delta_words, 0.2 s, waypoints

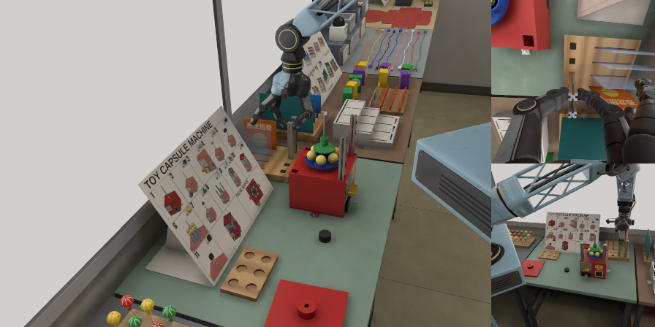R 99 630 1265, -4 100 1, -93 -4 36, 9, tips 0 -18 175, 30 112 166, 0 14 178, -30 113 166. Camera 785, -3 52 85, 100 7 0

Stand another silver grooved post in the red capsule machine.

R up 6 ccw 1 close 9t500524489i500490507m500462478r500487508
